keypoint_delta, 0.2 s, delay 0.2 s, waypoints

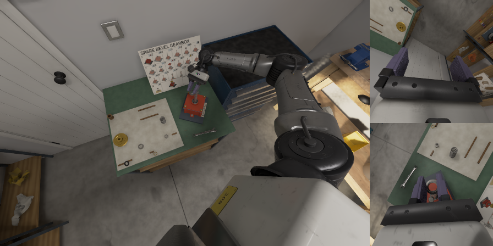R 40 555 418, -40 67 -63, -84 -1 54, 24. L -510 195 -105, 0 100 0, -71 0 -71, 94. Base. Head -45 68. Camera 1627, 0 93 37, 100 0 0

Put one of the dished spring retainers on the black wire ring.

R523508524501500501513500490 L500500500 B500500500
